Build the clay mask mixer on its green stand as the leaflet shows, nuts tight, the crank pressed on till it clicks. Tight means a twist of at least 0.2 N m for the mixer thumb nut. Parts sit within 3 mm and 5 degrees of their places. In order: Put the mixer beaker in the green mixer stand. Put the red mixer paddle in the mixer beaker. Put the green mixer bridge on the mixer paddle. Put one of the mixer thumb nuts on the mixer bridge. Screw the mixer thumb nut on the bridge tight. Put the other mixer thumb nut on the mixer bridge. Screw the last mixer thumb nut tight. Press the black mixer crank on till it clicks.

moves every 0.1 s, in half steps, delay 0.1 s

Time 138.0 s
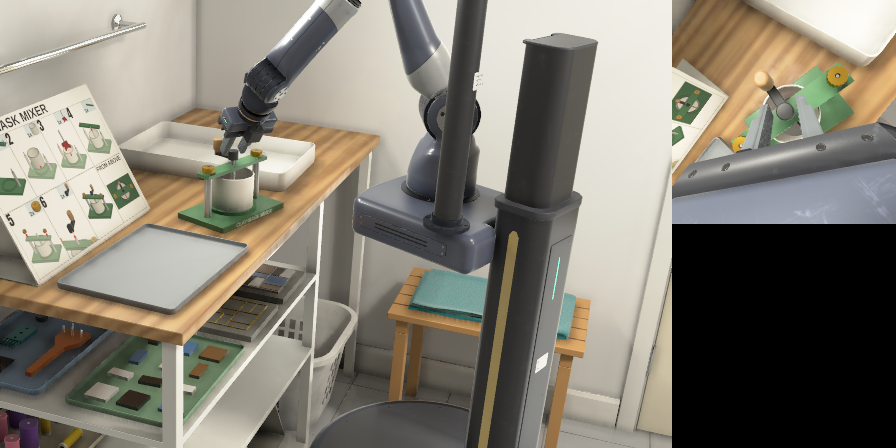C522 R459658730468580550584500555032e526541701

R505452497
R507438493
R513434484
R520434476
R522440472
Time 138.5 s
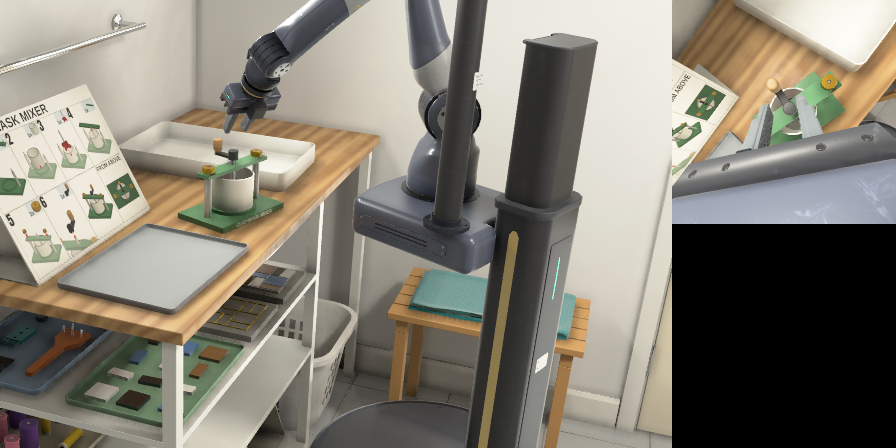C522 R462642726467580550584500555032e540535700

R520446473
R515458480
R511472487
R507486495
hold
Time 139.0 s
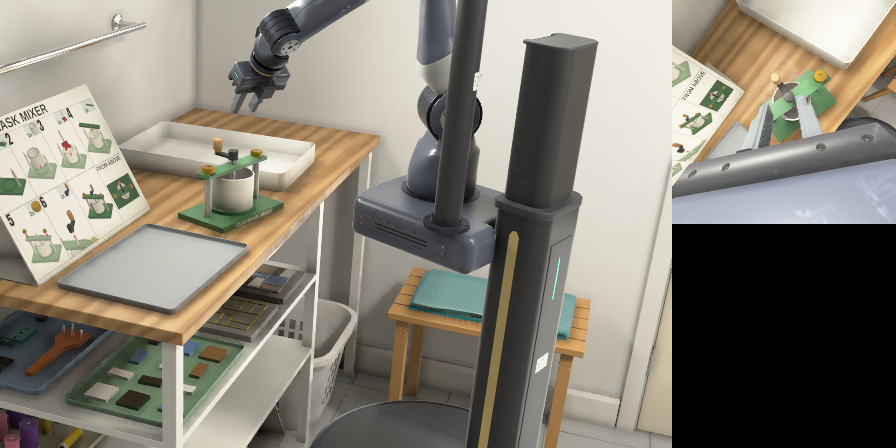C522 R465632721468580550584500555032e550532699

hold
hold
hold
hold
hold
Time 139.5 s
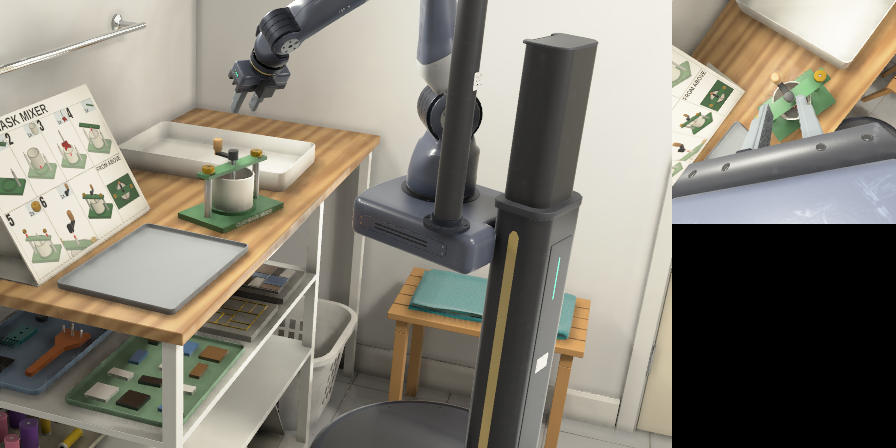C522 R465632721468580550584500555032e550532699

hold
hold
hold
hold
hold
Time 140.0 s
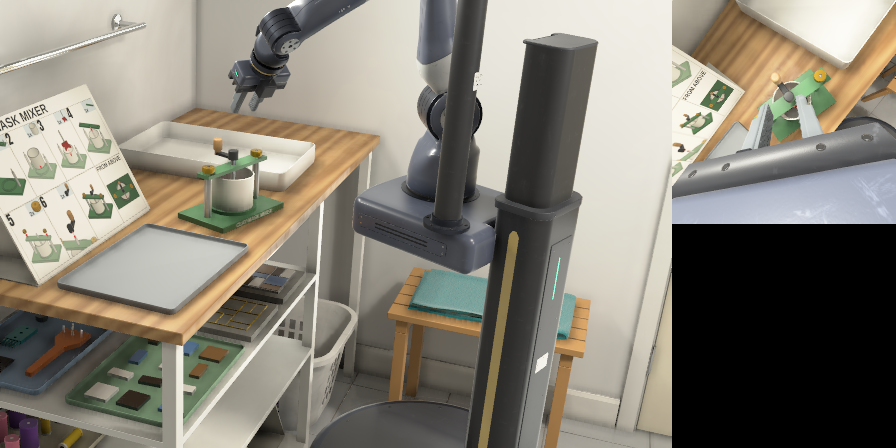C522 R465632721468580550584500555032e550532699

done
